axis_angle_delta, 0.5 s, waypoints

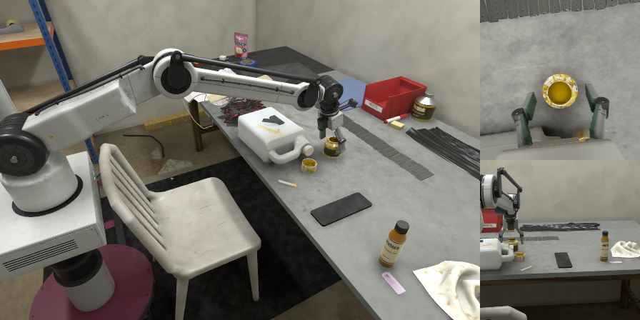R 1008 -132 50, 27 1 -96, 4 -100 0, 96. Base. Camera 273 -856 713, 34 72 -60, 90 -44 -2

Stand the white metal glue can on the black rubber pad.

position: 1.1 -0.1 -2.6; rotation: 0.36 0.50 0.79 0.2
base: 0.0 0.0 0.0
